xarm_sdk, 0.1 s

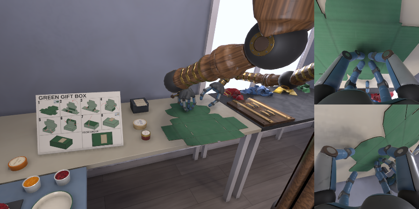R 818 -167 59, 0 64 -77, 0 77 64, 100, tips 0 -60 179, 60 0 179, 0 60 179, -60 0 179. L 813 0 24, 2 -25 -97, 71 69 -16, 21, tips 0 20 178, 20 -1 179, 0 -21 179, -21 0 179. Base. Camera -239 662 632, 84 -32 -44, -34 -94 4
right.set_servo_cartesian([818.2, -166.8, 59.2, 140.1, 0.0, -179.7])
right.set_gripper_position(436)
right.move_thumb(0.0, -60.2, 179.1)
right.move_index(59.6, 0.0, 179.0)
right.move_middle(0.0, 59.6, 179.0)
right.move_ring(-59.6, 0.0, 179.0)
left.set_servo_cartesian([812.7, 0.4, 24.1, -170.5, 10.7, 136.0])
left.set_gripper_position(91)
left.move_thumb(0.0, 19.9, 178.1)
left.move_index(20.0, -1.3, 178.5)
left.move_middle(0.0, -20.5, 178.6)
left.move_ring(-20.8, 0.1, 178.9)
base.move(0.0, 0.0, 0.0)

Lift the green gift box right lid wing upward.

right.set_servo_cartesian([819.5, -167.3, 58.0, 140.0, -0.1, -179.7])
right.set_gripper_position(437)
right.move_thumb(0.0, -60.0, 179.1)
right.move_index(59.9, 0.0, 179.1)
right.move_middle(0.0, 60.0, 179.1)
right.move_ring(-59.9, 0.0, 179.1)
left.set_servo_cartesian([808.5, -2.7, 10.5, -169.4, 10.6, 136.1])
left.set_gripper_position(152)
left.move_thumb(0.0, 33.1, 183.8)
left.move_index(31.0, -3.8, 183.5)
left.move_middle(0.0, -21.1, 178.7)
left.move_ring(-20.7, -0.4, 178.4)
base.move(0.1, 0.0, 0.0)
